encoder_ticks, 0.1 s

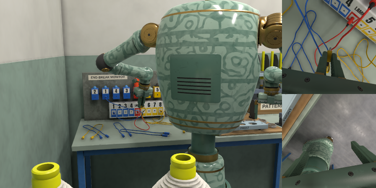R joints 37 50 -57 115 89 -110 90, 363 -242 133, 0 0 -100, 0 -100 0, 110. L joints 2 69 -22 111 70 -92 119, 357 473 134, 16 26 -95, 86 -52 0, 11. Torso joints 414. Base. Camera -1039 -239 470, 88 45 -17, 45 -89 -1
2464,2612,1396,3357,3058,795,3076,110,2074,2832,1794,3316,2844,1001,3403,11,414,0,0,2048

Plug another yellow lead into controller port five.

2464,2612,1396,3357,3059,795,3076,110,2086,2785,1761,3285,2673,1106,3226,0,414,0,0,2048
